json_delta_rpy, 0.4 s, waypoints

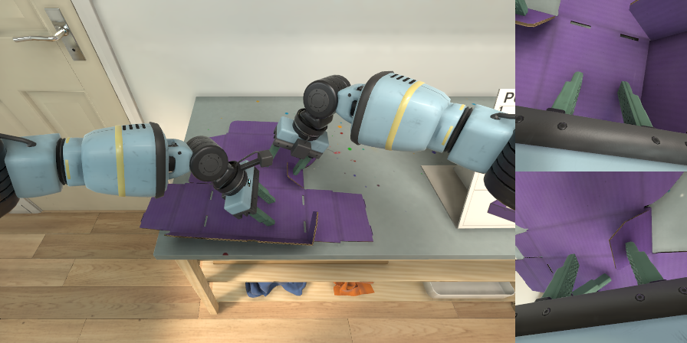R 598 -61 58, 1 33 -94, -8 -94 -33, 65. L 494 -26 18, -4 -59 -80, -100 6 0, 49. Base. Head 0 50. Camera 182 0 526, 65 0 -76, 0 -100 0

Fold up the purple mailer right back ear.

{"right": {"position": {"x": 2.0, "y": 10.5, "z": -17.2}, "rotation": {"roll": 7.0, "pitch": -0.9, "yaw": -0.1}, "grip": 0.55}, "left": {"position": {"x": -1.1, "y": -0.3, "z": -9.9}, "rotation": {"roll": 0.6, "pitch": 0.4, "yaw": -0.1}}, "base": {"forward": 0.0, "left": -0.2, "turn_left": 0.0}}
